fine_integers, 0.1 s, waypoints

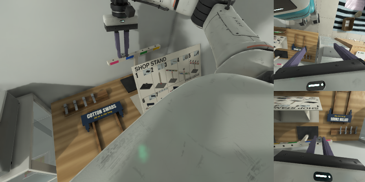R 523 -366 261, -1 6 -100, 42 90 5, 25. L 329 174 462, 0 0 -100, 0 100 0, 128. Base. Head -46 50. Camera 124 -55 574, 45 -46 -76, -72 -70 0
52345,-36554,26106,-6778,-30447,-896,2496,32878,17434,46173,7,-31415,13,12800,0,0,0,-7970,8674

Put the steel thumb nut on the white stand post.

53646,-46196,25331,-2324,-31291,9,36,32916,17488,46216,7,-31416,5,12800,20,7,0,-7922,8652
